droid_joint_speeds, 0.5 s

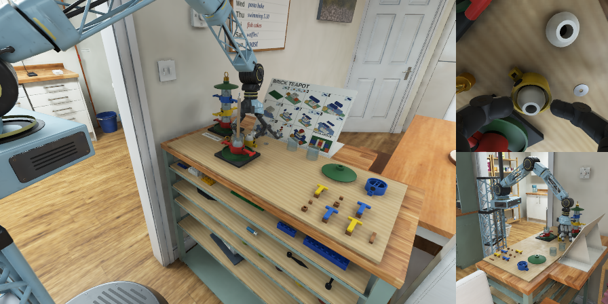R joints 24 58 5 79 -15 50 50, 768 -299 48, -13 -8 -99, 50 -87 0, 47, tips 0 -36 158, 30 123 159, 0 34 160, -30 123 159. Torso joints 634. Camera -103 -609 471, 79 38 -48, 44 -90 1

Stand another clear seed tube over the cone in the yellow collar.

[0.01, -0.06, -0.02, -0.03, 0.05, 0.09, 0.05, 0.69, 0.000, 0.000, 0.000, 0.000, 0.001, -0.002, 0.000, 0.000, 0.000, 0.000, 0.005, -0.003, 0.000]
